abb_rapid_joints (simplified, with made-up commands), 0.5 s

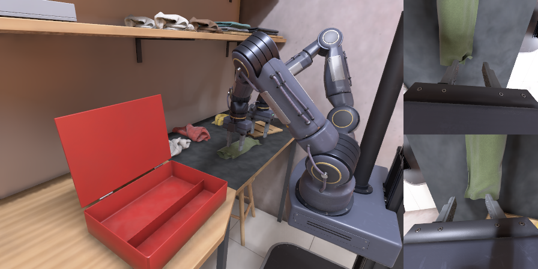R joints 5 23 18 117 -36 51 -46, 393 -172 66, 2 0 -100, 99 -11 2, 59. L joints -5 40 32 104 -45 60 -35, 421 33 65, 2 0 -100, -99 11 -2, 47. Torso joints 441. Base. Camera 57 845 471, 51 -77 -38, -83 -56 2
T_ROB_R: MoveAbsJ [4.7,22.5,18.5,116.6,-35.6,51.2,-46.1], v10, fine, tool0;
T_ROB_R: g_MoveTo 58.5;
T_ROB_L: MoveAbsJ [-4.8,40.4,31.8,103.6,-44.6,60.2,-35.2], v10, fine, tool0;
T_ROB_L: g_MoveTo 46.9;
Set_torso [440.7];
Set_base [0.0,0.0,0.0];

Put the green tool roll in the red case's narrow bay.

T_ROB_R: MoveAbsJ [6.0,27.8,17.2,110.3,-36.2,52.4,-48.7], v80, fine, tool0;
T_ROB_R: g_MoveTo 103.9;
T_ROB_L: MoveAbsJ [-2.7,45.2,30.5,95.4,-45.1,62.7,-41.9], v100, fine, tool0;
T_ROB_L: g_MoveTo 88.3;
Set_base [0.0,-0.2,0.0];
